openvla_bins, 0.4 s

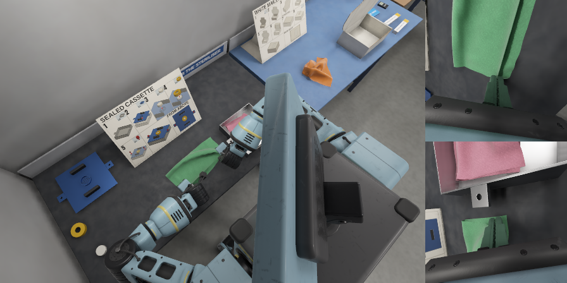R 58 48 1156, -9 -10 99, 69 71 14, 2. L -125 224 1065, -34 13 93, 66 74 13, 2. Base. Camera 1089, 2 -42 -91

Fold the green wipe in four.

128 128 127 127 127 128 69 128 128 129 128 129 128 69 128 128 128
